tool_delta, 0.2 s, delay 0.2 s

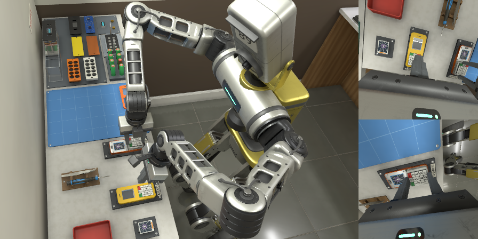R -39 967 648, 0 100 -1, 97 0 26, 45. L -3 910 467, -34 94 -8, -26 -1 97, 0. Base. Camera 1006, 10 78 61, 99 -12 0

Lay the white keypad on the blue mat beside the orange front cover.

R512501489500500500495 L516508509501499500526 B500500500
